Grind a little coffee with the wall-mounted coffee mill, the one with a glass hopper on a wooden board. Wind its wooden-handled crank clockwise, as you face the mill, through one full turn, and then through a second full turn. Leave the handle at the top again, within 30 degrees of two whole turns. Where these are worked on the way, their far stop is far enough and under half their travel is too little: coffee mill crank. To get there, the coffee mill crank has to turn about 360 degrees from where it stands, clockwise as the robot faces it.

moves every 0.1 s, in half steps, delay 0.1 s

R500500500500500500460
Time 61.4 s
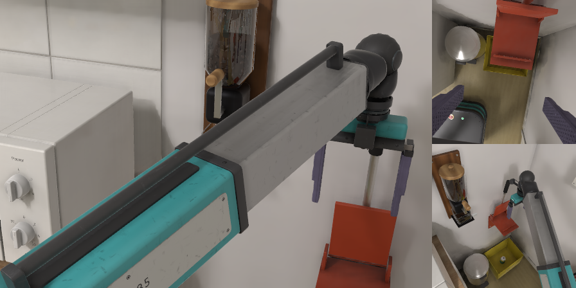C524 R568626472500600500596500470128e552561453

R485490507506500498460
R461474519514500495460
R436458527523500492500
R420448533531500491460
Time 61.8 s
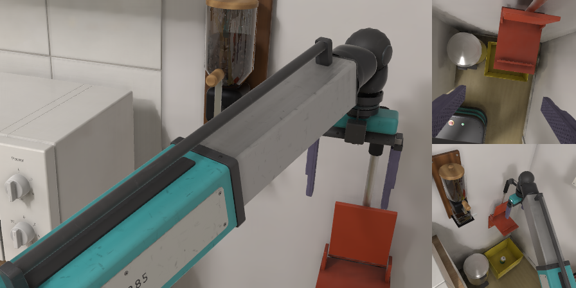C524 R564623473502600505596500470122e547560452

R411440536535500491460
R409438534535500489474
R408436532535498489500
R408436530535498491500
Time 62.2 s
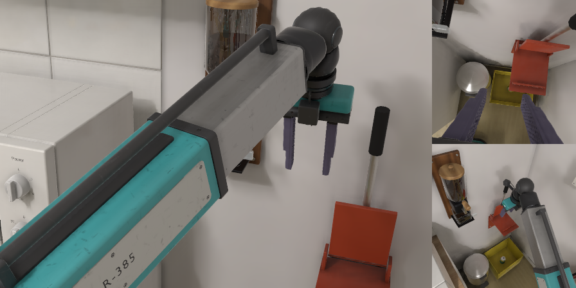C524 R544610481510595531596499470056e526553442

R408436528533500491500
R408436528533500489500
R408434528535500489500
R408434526535498491500
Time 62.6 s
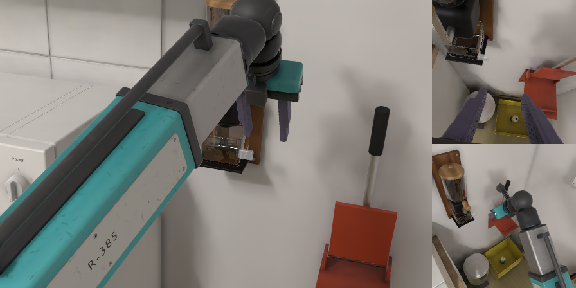C524 R524596487517583553596499470056e503548432

R408434528535498491500
R408434532535500491500
R423444537531500491500
R445460541525498492500
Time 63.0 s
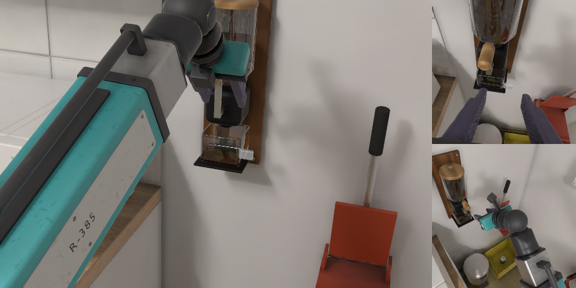C524 R505582493522566572596500470056e483547423

R469476535518498494500
R487490517
hold
hold
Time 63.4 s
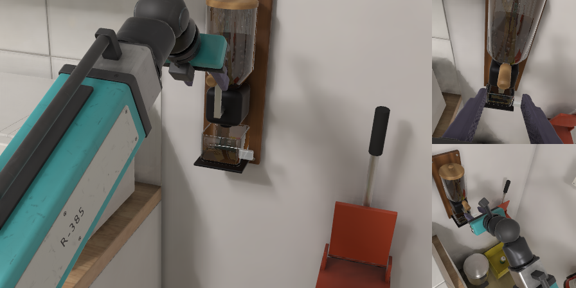C524 R499578498524558578596500471056e475549423

hold
R507506536
R516510567500502500500
R520512575
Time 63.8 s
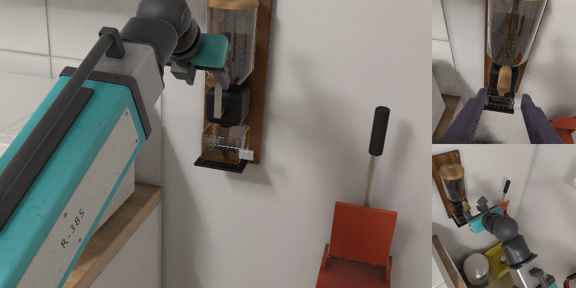C524 R500578502524558578596500471056e475549425

R517508559502500500464
R511506533
R505502516500500500500
hold
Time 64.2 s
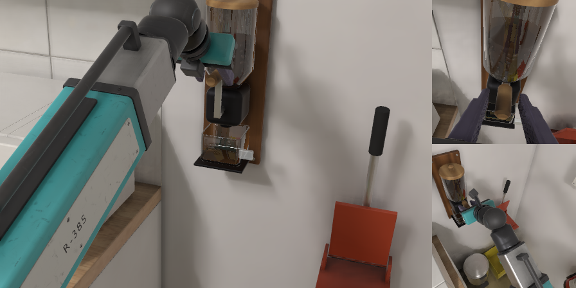C524 R503580513524557578596500471037e478550437

hold
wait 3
R539510487
R576526475
R594552470
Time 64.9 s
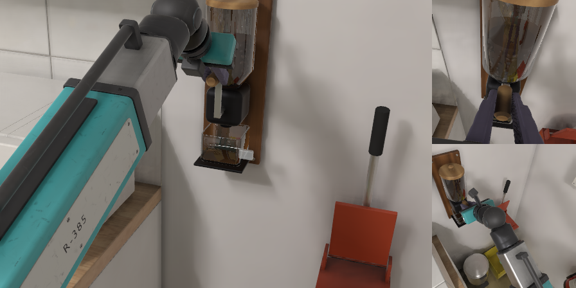C524 R505581513524557578596500471024e480550437

R582574475
R557590483
R539602489
R516610495
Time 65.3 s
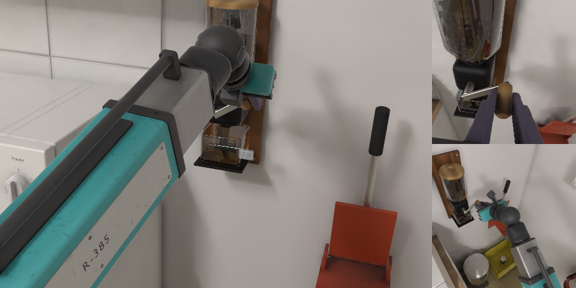C524 R521593508524557579596501471024e494562432

R494612501
R471606509
R451598514
R432582522
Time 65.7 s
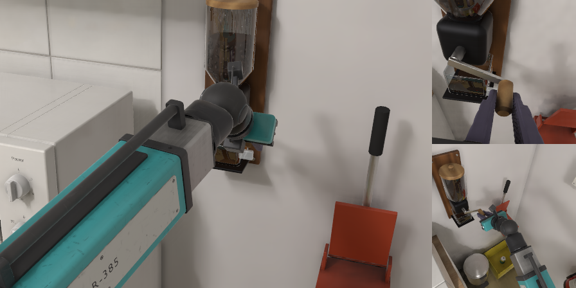C524 R521615508524556579596500471023e493580431

R416566525
R406538530
R398512533
R400476533
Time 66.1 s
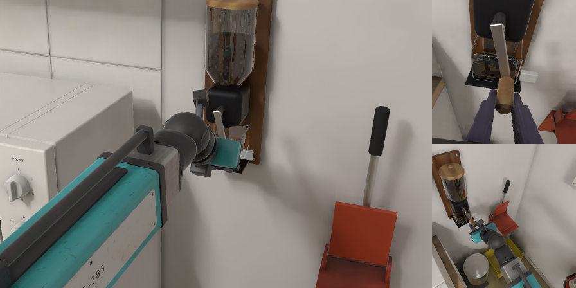C524 R506628513524557578595500470024e480590435

R408448530
R424424525
R441408519
R463398511
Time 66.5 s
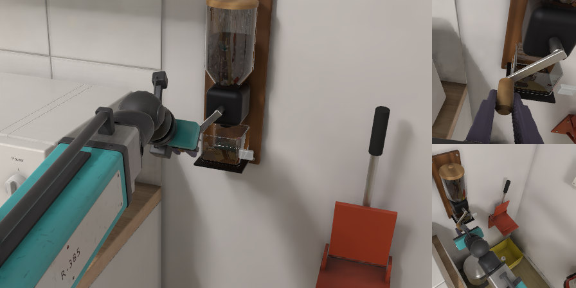C524 R488619518524558578595500470024e465583440

R484392505502500500507
R510390497
R529392491
R553402485
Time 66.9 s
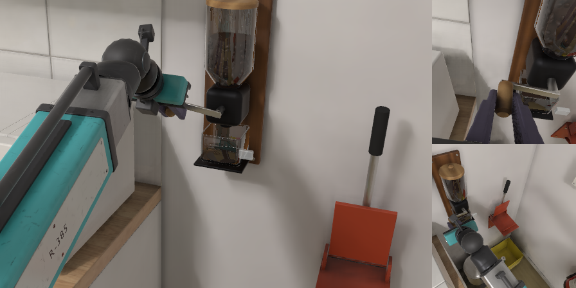C524 R483599519523559577596501471024e462565442

R571418480
R586442475
R592464472
R567484480
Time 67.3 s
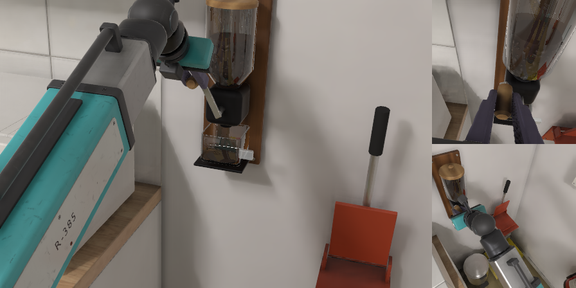C524 R496582516523559578596502471024e473551439

hold
R508500497
hold
hold
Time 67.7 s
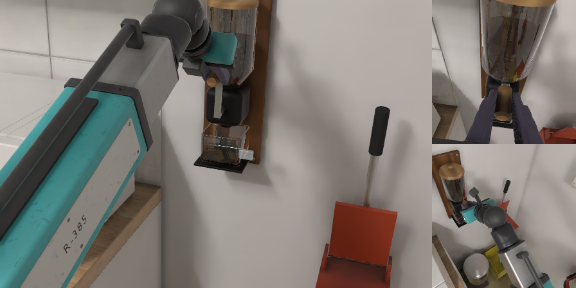C524 R504580513523558578596501471024e479550437

R543514486
R578530475
R590556472500500498500
R578578475
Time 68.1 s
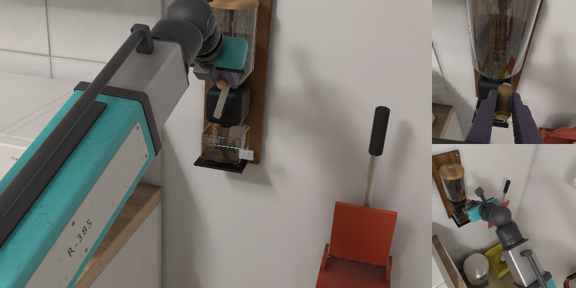C524 R511582511523557579596501471024e486552435

R553594483
R533604489
R512610497
R492612503
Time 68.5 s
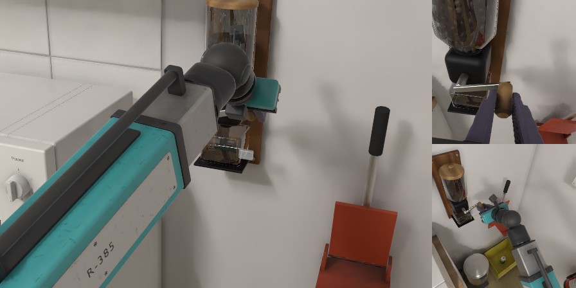C524 R523599507524556579596501471024e495567431

R469604511
R451598516
R432582522
R418566525
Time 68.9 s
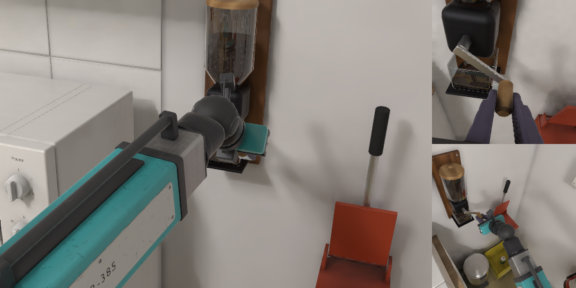C524 R518619509524556579596501470024e490584432

R406536530
R400510533
R400478533
R408450530
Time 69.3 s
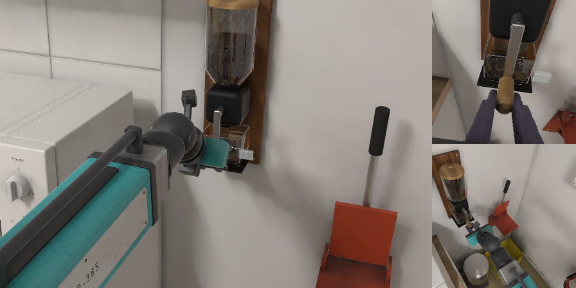C524 R500627514524557579595500470024e475590436

R426426524
R443408519
R467396511
R486392505
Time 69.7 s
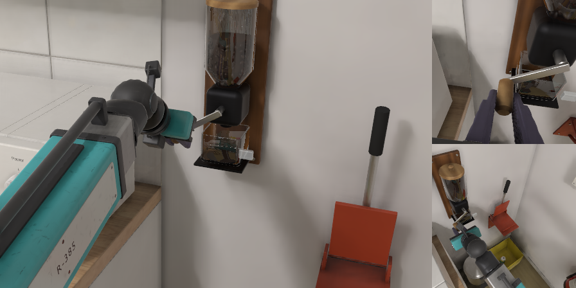C524 R485614519524558578596500470023e463579440

R510392497
R529396491
R553404485
R569418480
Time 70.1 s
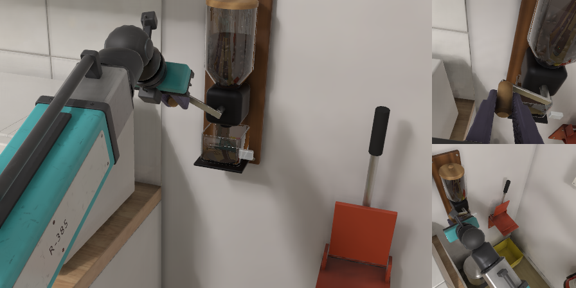C524 R485593519524558578596500470024e464561441

R586442473
R590464472
R565486480
R531498491
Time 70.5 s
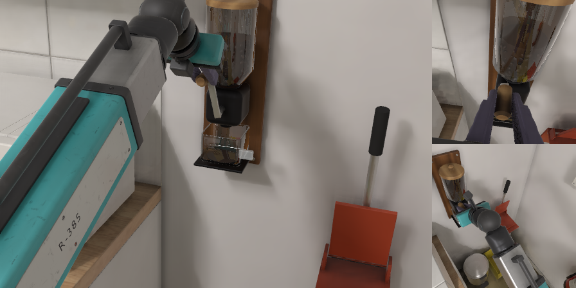C524 R500581514523558578596501471023e477550438

hold
R506502498
hold
R506502498500500498532
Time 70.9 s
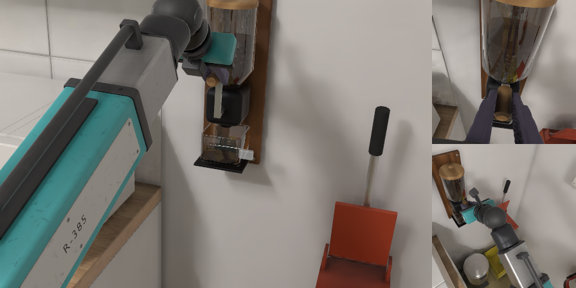C524 R504580513524557578596501471024e479550437

hold
hold
hold
hold
hold
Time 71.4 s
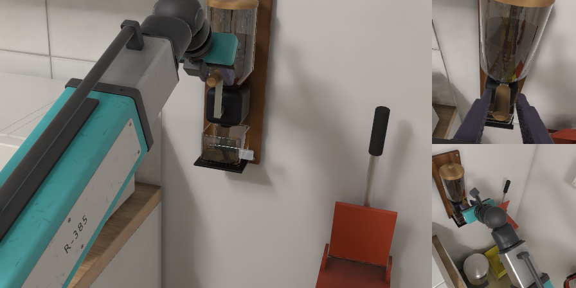C524 R504580513524557578596500471051e479550437

R495496486
R487486461
R478474434
R470468412
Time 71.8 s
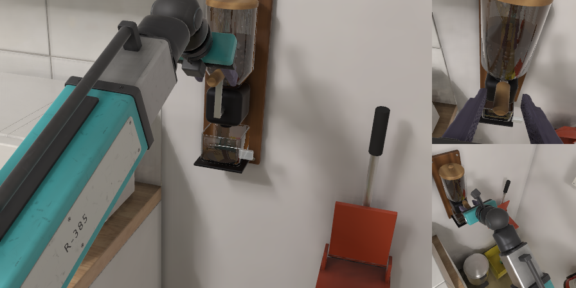C524 R504580511524557578596500471056e478549433

R472468412
R476474426
R484482451
R494492478
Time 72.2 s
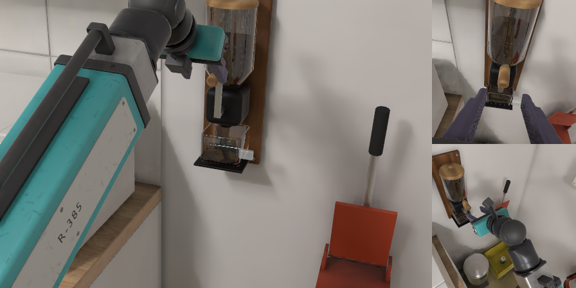C524 R498573492524557579596500471056e473545417

hold
hold
hold
hold
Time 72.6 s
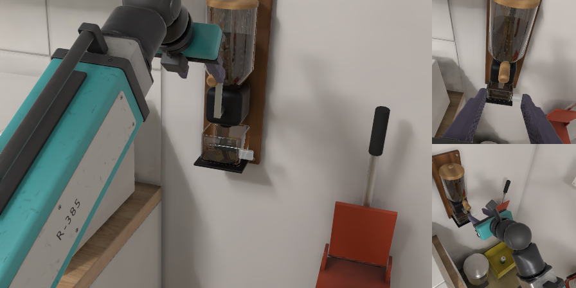C524 R497572489524557578596500471056e472545415

R500500500
hold
hold
hold
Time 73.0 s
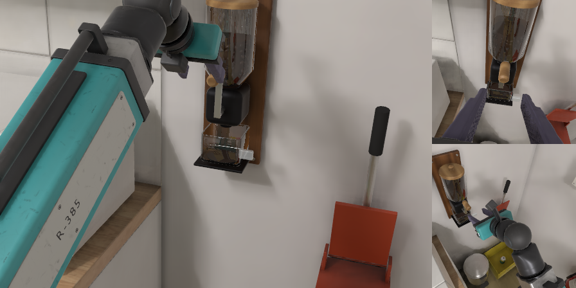C524 R497572489524557578596500471056e472545415

hold
hold
hold
hold
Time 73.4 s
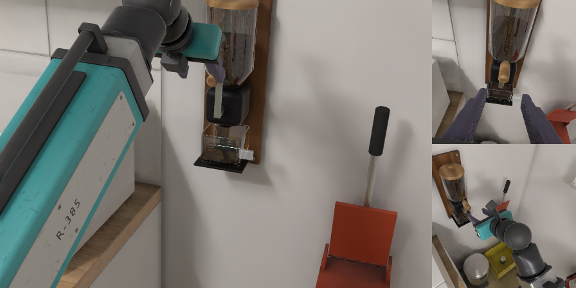C524 R497572489524557578596500471056e472545415

done
